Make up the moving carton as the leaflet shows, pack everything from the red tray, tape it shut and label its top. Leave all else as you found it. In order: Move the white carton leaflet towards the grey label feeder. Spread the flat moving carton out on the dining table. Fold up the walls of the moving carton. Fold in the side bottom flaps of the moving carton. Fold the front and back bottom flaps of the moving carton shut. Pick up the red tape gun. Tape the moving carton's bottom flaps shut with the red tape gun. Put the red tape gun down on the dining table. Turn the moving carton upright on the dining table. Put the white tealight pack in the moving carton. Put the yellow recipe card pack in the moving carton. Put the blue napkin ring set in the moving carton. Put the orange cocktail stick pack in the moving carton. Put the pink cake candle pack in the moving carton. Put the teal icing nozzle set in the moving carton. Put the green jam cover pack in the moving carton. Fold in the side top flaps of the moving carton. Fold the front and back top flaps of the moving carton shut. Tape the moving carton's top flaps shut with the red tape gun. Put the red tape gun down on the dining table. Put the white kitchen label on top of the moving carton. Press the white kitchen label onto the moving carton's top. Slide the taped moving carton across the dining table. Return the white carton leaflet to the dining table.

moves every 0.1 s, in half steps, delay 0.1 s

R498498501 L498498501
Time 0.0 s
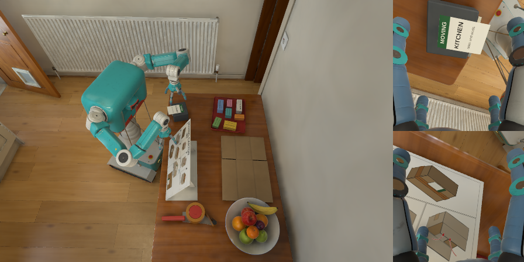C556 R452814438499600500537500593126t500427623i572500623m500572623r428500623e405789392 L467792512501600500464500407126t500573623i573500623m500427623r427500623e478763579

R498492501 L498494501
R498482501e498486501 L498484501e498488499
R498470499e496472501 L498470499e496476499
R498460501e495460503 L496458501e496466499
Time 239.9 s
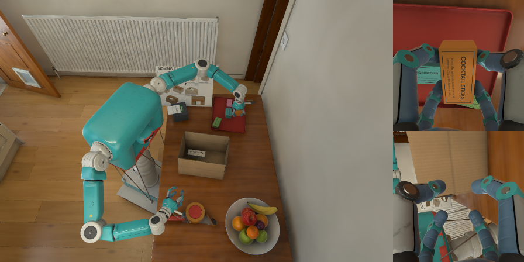C556 R476809350541534584426566510044t500471624i529500623m500528623r471500624e382790299 L572815494511599501565493424046t500529622i530500622m500470622r470500622e509748536

L427434412500506500500
L426434414500504500500
L426434414499504502500e511470476
L424436413499506502500
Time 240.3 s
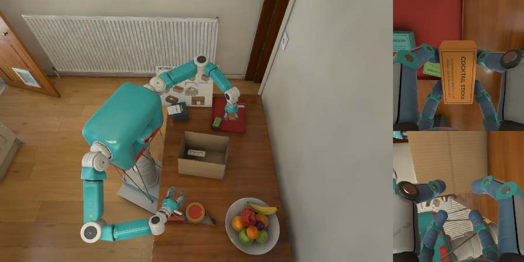C556 R476809350541534584426566510044t500471624i529500623m500528623r471500624e382789299 L556801474511599500562493422046t500529622i530500622m500470622r470500622e510742533

L422440413501506502500
L418452413502506501500
L412464414500504500500
L403478415499504502500
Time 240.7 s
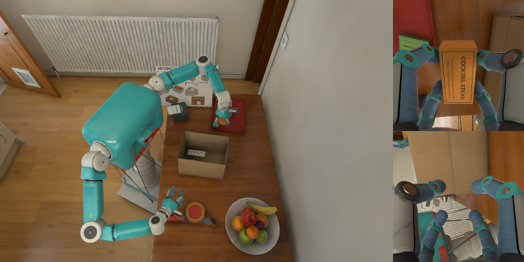C556 R476809350541534584426566510044t500471624i529500623m500528623r471500624e382789299 L539789455511599500558493419046t500529622i530500622m500470622r470500622e514738523

L400490419499506502500
L400494419500506500500
L402500419500504500500e517492414
L408524427
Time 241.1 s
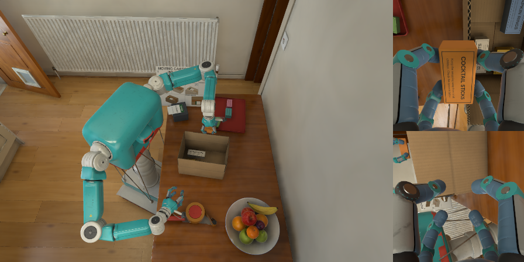C556 R476809350541534584426566510044t500471624i529500623m500528623r471500624e382789299 L517788436511599499555493417046t500529622i530500622m500470622r470500622e519737506

L421554439
L454590465
L483616487
L496624499
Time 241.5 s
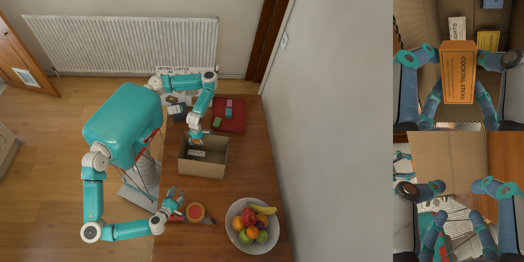C556 R476809349541534584426566510044t500471624i529500623m500528623r471500624e382789299 L504803425511599500555494417046t500529622i530500622m500470622r470500622e521747494

L498618499
L498596499
L498570501
L498550501
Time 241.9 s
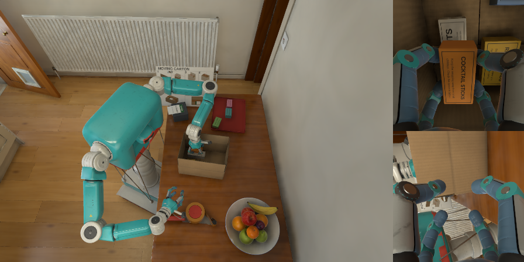C556 R476809350541534584426566510044t500471624i529500623m500528623r471500624e382789299 L504827425510599500555494417046t500529622i530500622m500470622r470500622e520761492

L499532502t500481492i471500486m500529486r529500486
L499516502t500493498i489500497m500511497r511500497
Lt500501500i501500500m500499500r499500500
Lt500502500i502500500m500498500r498500500
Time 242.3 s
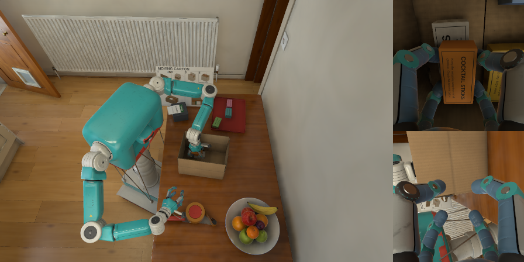C556 R476809350541534584426566510044t500471624i529500623m500528623r471500624e382789299 L504834425510599499555494417047t500530622i531500622m500470622r470500622e520764492

Lt500502500i502500500m500498500r498500500
Lt500503500i503500500m500497500r497500500
Lt500506500i505500500m500494500r494500500
Lt500507500i506500500m500493500r493500500
